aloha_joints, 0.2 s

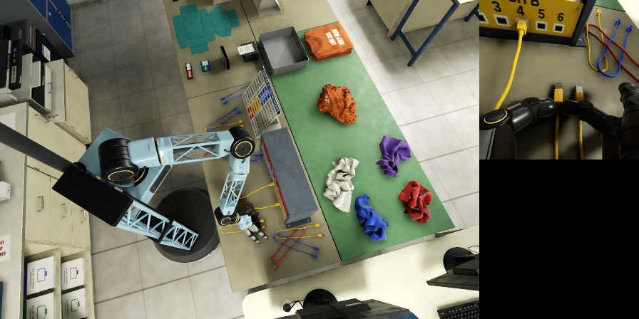R joints 43 101 -29 109 -4 -72 115, 208 -553 11, 33 -63 -70, -79 -59 16, 6, tips 0 -17 158, 30 104 172, 0 12 160, -30 114 166. Torso joints 865. Camera -26 -639 1659, 30 22 -93, 48 -88 -5
[0.758, 1.762, -0.500, 1.900, -0.070, -1.252, 2.007, 0.04, 0.000, -0.017, 0.158, 0.030, 0.104, 0.172, 0.000, 0.012, 0.160, -0.030, 0.114, 0.166, 0.865]

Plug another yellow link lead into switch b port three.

[0.761, 1.735, -0.504, 1.946, -0.091, -1.282, 2.013, 0.00, 0.000, 0.000, 0.148, 0.030, 0.099, 0.175, 0.000, -0.013, 0.143, -0.030, 0.105, 0.171, 0.865]
